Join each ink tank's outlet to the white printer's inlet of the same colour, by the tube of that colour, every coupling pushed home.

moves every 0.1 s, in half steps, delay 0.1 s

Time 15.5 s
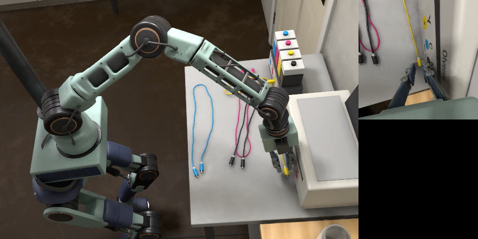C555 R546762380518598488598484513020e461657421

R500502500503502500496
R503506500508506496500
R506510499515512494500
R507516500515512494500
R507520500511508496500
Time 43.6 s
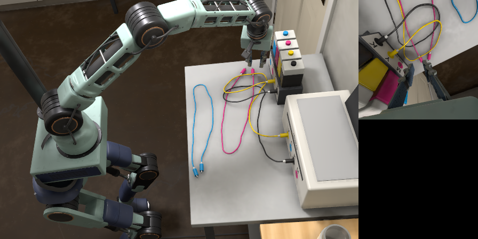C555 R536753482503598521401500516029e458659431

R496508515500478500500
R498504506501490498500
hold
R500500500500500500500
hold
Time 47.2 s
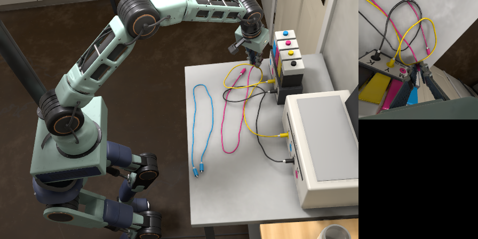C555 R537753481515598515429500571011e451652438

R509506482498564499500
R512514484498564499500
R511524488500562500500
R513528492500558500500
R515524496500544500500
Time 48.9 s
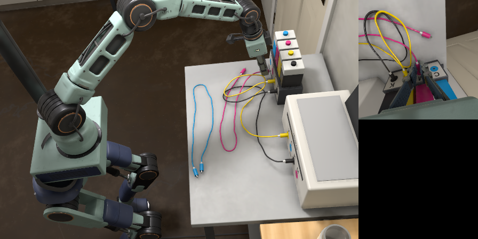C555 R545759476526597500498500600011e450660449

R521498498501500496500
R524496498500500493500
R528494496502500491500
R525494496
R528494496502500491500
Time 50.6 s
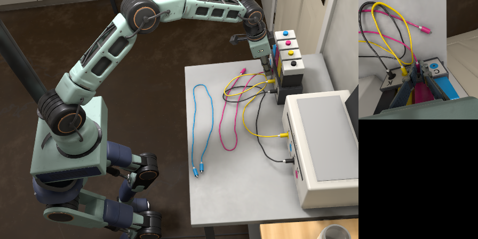C555 R547759476527596501498500600011e451661449

hold
R500500500500500500500
hold
hold
hold
R500500500500500500518
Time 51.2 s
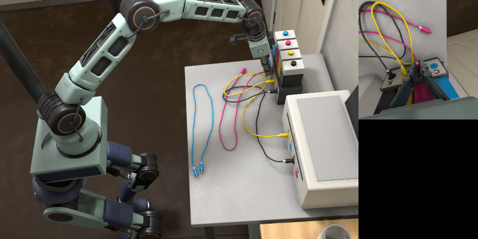C555 R547759476527596501498500600011e450661449

hold
hold
hold
R500498500
R496484499499498502500
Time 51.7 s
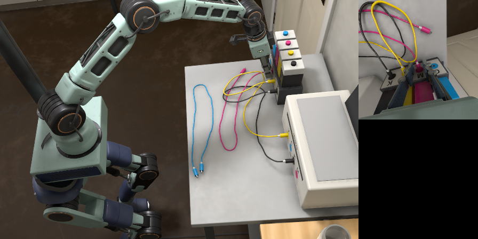C555 R547759476527596501498500600029e450660449

R492468501499496502500
R482464504500482503500
R472472507499466504500
R462482511497452508500
R450490520497444508500
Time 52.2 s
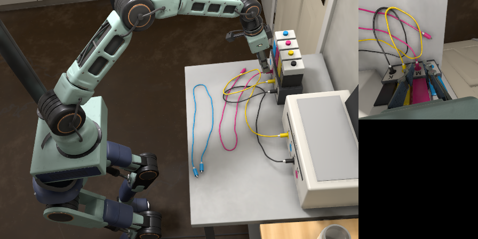C555 R541752478523597505475501597029e448654445

R444498526497440508500
R443504530496438509500
R449512529494440508500
R458512523495444506500
R470510517496456505500
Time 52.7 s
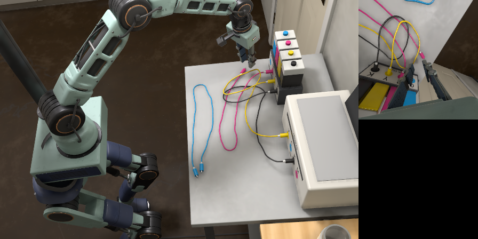C555 R527753485512599511428501569029e447650441

R482510511498472503500
R492506504498486503500
R497502500499496502500
hold
hold
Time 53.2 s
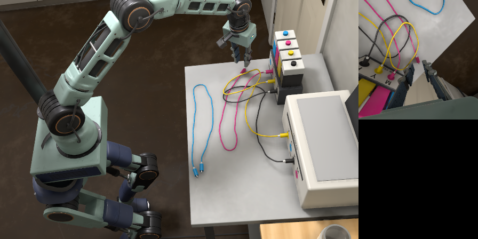C555 R525755487508599510419501558029e448651441

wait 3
R503500500
hold
R503500500
hold
hold
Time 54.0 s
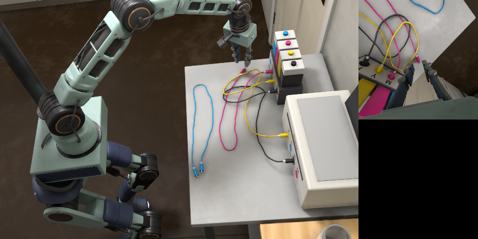C555 R525755487508599510419501559029e448651441

hold
R507526510500500500495
R514550518
R515562521500498500500
R511552516
R507538508501500498500
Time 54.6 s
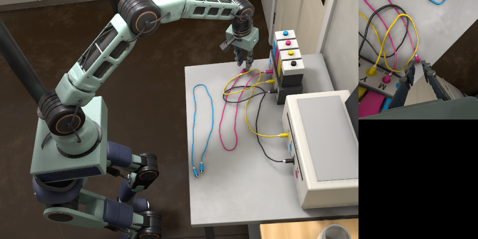C555 R528765490508599510419501558024e453660444

R502524501
R493510492
R488504483
R485502479
R487502480
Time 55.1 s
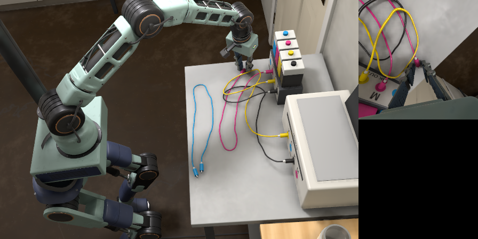C555 R527769488509599511419501558024e453658443

hold
R496502495
hold
hold
R500502500500500500475
hold
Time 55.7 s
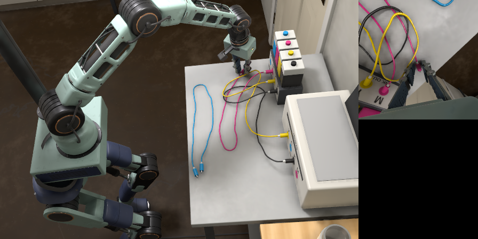C555 R525769486509599511419501558024e452657442

hold
hold
hold
hold
hold
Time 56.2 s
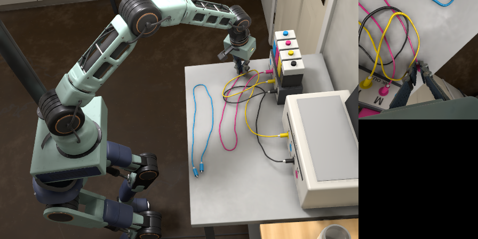C555 R525769486509599511419501558011e452657442

hold
R500490500
R501476498500504500500
R503458490500510500500
R502444477500516500500
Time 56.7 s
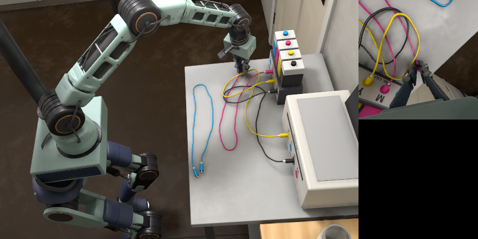C555 R525766486509599511420501560011e451654441

R505440456500518500500
R510448430499520502500
R515464409500522503500
R517480393499522502500
R517492386500522500500e496478462
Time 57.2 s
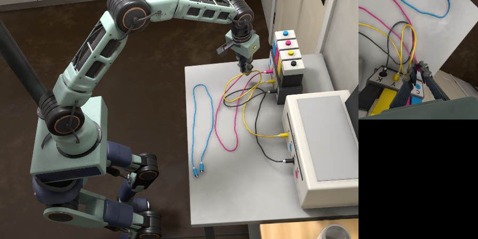C555 R528753469511599509432500574011e447645432

R520498383500522500500
R519500384499522502500
R518502381497522500500
R517500383498522499500
R519498384500522500500
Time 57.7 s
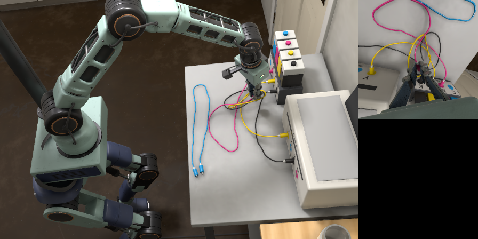C555 R532753437512599507449501586011e447641421

R519500384500522500500
R519502384499522502500
R517500383498522499500
R519500384498522499500
R519500384500522500500
